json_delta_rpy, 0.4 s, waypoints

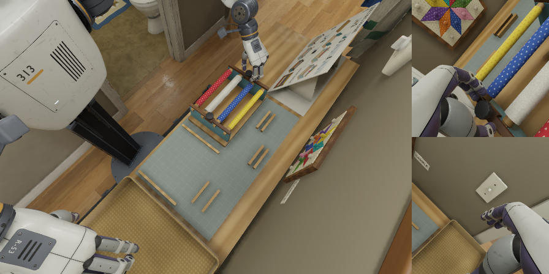R 445 -231 436, 0 0 -100, 100 0 0, 96, tips 15 -12 123, 21 106 124, 4 106 125, -13 107 122, -28 104 102. L 499 427 136, 0 0 -100, -85 52 0, 43, tips 15 -18 124, 24 -76 125, 6 -76 126, -10 -40 66, -21 -39 59. Base. Camera 593 -128 802, -18 32 -93, 90 44 -2

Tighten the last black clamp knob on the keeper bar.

{"right": {"position": {"x": 0.0, "y": 0.1, "z": 0.1}, "thumb": {"thumb_x": -0.1, "thumb_y": 0.0, "thumb_z": 0.0}}, "left": {"position": {"x": 0.1, "y": -0.6, "z": 0.6}, "rotation": {"roll": 0.0, "pitch": 0.1, "yaw": 26.5}, "thumb": {"thumb_x": 0.1, "thumb_y": 0.0, "thumb_z": 0.0}, "index": {"index_x": 0.0, "index_y": 0.2, "index_z": 0.0}, "middle": {"middle_x": 0.0, "middle_y": 0.1, "middle_z": 0.0}, "ring": {"ring_x": 0.0, "ring_y": 0.0, "ring_z": 0.1}, "little": {"little_x": 0.2, "little_y": 0.0, "little_z": 0.1}}, "base": {"forward": -0.1, "left": -0.1, "turn_left": 0.0}}
